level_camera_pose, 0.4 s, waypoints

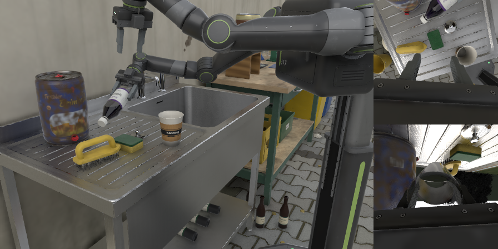R -257 337 1217, -27 50 -82, 96 11 -25, 61. L -177 130 1015, -18 97 19, 83 5 55, 55. Camera 756, 0 35 94, 100 0 0
R436584554473550418596511475061 L456532504482597519583505555055

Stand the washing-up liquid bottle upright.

R438594566481563425598506480056
